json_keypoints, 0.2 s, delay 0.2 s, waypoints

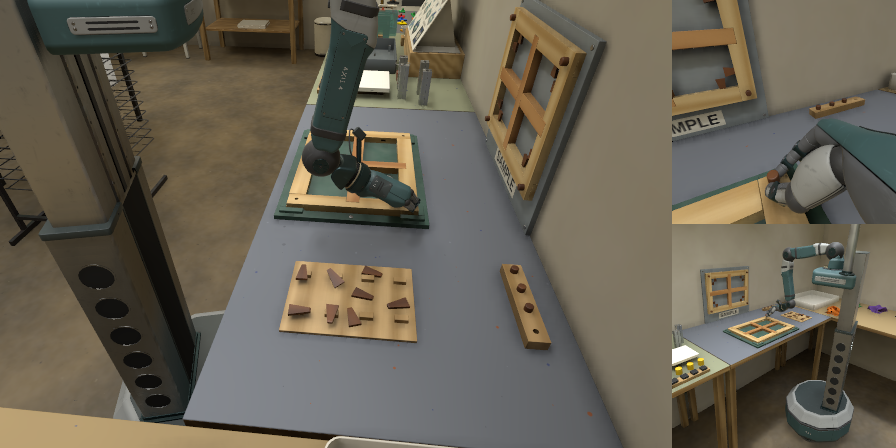R 546 -41 846, 59 44 -68, 60 -80 0, 3, tips 16 34 124, 16 59 125, 7 44 66. Base. Camera 255 -753 1366, 14 78 -62, 99 -17 1
{"arm": {"points": [475.6, -93.3, 928.0, 539.2, -31.7, 846.2, 552.9, -50.0, 846.2], "thumb": [15.6, 33.7, 124.1], "index": [16.1, 59.0, 125.0], "middle": [6.6, 44.3, 66.4]}, "base": [0.0, 0.0, 0.000]}

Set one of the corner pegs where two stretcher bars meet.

{"arm": {"points": [475.8, -92.8, 928.6, 537.3, -28.5, 846.7, 555.1, -52.4, 846.7], "thumb": [15.7, 28.2, 124.3], "index": [15.7, 64.8, 125.2], "middle": [6.5, 44.3, 65.6]}, "base": [0.2, 0.0, -0.001]}
